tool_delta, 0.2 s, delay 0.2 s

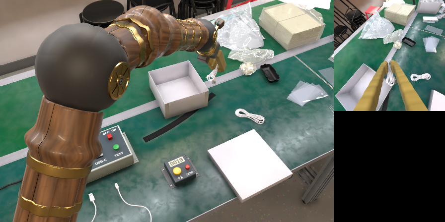R 169 822 936, 28 81 51, 88 0 -48, 9. Camera 994, -2 76 65, 100 3 0

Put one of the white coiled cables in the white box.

R476408484507497492498
